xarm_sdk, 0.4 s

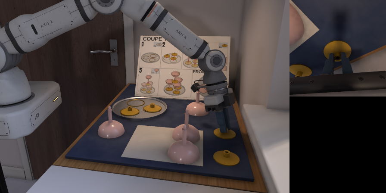R 797 -26 36, 24 -20 -95, 65 76 0, 16. Camera 582 -761 422, -6 93 -35, 100 6 -2
arm.set_servo_cartesian([797.4, -25.9, 35.5, 179.8, 17.8, 139.6])
arm.set_gripper_position(122)

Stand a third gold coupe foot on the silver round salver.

arm.set_servo_cartesian([791.8, -22.4, 55.6, 179.8, 17.9, 139.7])
arm.set_gripper_position(84)
